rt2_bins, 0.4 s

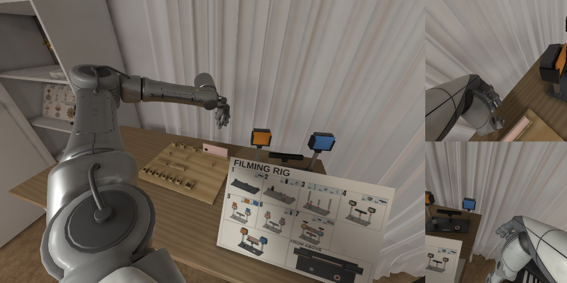R 648 -146 321, -10 28 -95, 98 21 -4, 104, tips 9 -10 133, 25 112 135, 7 113 135, -11 113 131. L 647 555 219, -1 -2 -100, -98 -20 1, 20, tips 15 -31 134, 25 -68 135, 7 -67 135, -11 -43 71. Base. Head 46 33. Camera 122 71 586, 58 61 -55, 72 -69 0

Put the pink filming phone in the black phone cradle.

0 128 128 128 128 128 128 0 128 128 128 128 128 128 128 128 128 128 128 128 118 150 74 131 127 163 206 129 127 128 128 128 128 128 128 128 128 128 127 128 128 128 128 128
